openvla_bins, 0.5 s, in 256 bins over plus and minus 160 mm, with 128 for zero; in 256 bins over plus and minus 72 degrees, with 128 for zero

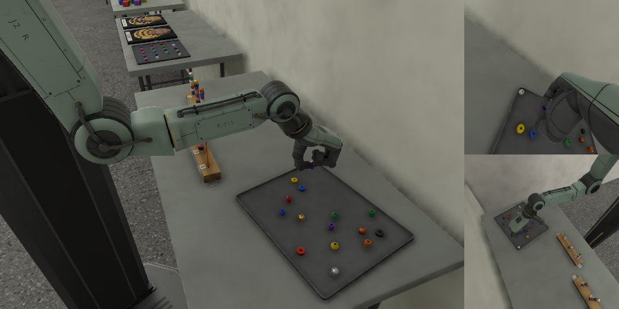R 213 35 828, 3 79 61, 95 -22 24, 0, tips 22 41 128, 25 68 131, 8 52 82, -13 50 73. Base. Camera 594, -3 -79 -61

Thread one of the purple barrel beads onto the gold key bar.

56 78 126 128 127 128 1 129 129 128 128 127 127 128 129 125 128 129 126 128 128 128
